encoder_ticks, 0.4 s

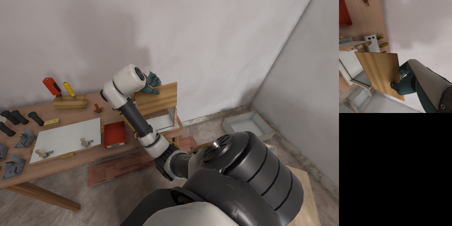R joints 26 7 115 -38 -106 -22, 417 -401 310, -26 -63 -73, 95 -31 -7, 1, tips 15 38 124, 21 55 125, 4 53 125, -12 50 121, -27 51 109. Torso joints 422. Base. Head -49 48. Camera 46 -63 723, 44 -50 -75, -75 -66 0
2339,2129,3352,1614,838,1796,1,15,38,124,21,55,125,4,53,125,-12,50,121,-27,51,109,422,0,0,2048,1491,2593

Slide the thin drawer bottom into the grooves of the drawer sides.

2344,2154,3367,1675,801,1843,0,15,42,123,21,53,124,5,53,125,-12,50,121,-27,52,109,422,0,0,2048,1491,2593
